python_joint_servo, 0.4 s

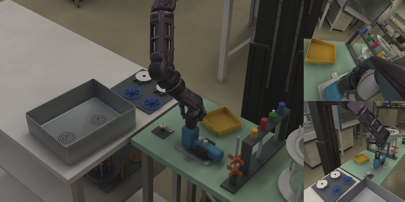R joints 70 42 -123 60 -27 48 63, 455 -228 129, 1 0 -100, -13 99 0, 29, tips 12 17 104, 20 58 106, 5 59 105, -8 36 47, -18 35 43. Torso joints 885. Base. Camera 1679 62 1164, -75 -26 -61, -32 95 -1
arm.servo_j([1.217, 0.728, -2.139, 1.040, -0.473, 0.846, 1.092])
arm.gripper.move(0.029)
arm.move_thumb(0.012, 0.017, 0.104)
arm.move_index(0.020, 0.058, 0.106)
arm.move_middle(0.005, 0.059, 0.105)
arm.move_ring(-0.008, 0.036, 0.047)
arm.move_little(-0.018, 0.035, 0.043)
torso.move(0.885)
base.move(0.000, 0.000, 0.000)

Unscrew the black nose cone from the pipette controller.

arm.servo_j([1.181, 0.507, -2.140, 0.682, -0.621, 1.288, 0.690])
arm.gripper.move(0.014)
arm.move_thumb(0.012, 0.022, 0.103)
arm.move_index(0.020, 0.055, 0.105)
arm.move_middle(0.005, 0.056, 0.104)
arm.move_ring(-0.008, 0.035, 0.047)
arm.move_little(-0.018, 0.034, 0.043)
